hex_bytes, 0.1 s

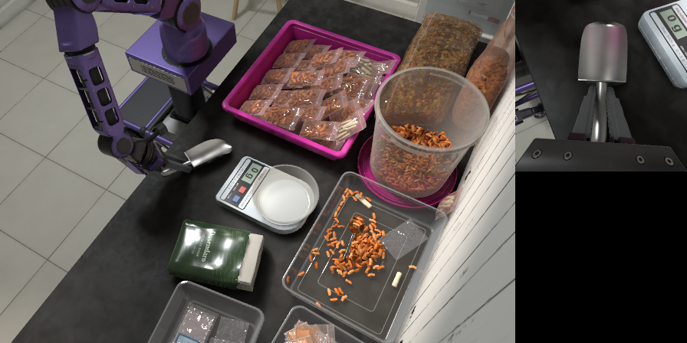R -269 1096 731, 54 81 24, 49 -7 -87, 16. Camera 1114, -5 84 54, 100 6 0

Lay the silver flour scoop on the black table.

800800800800800800FFF
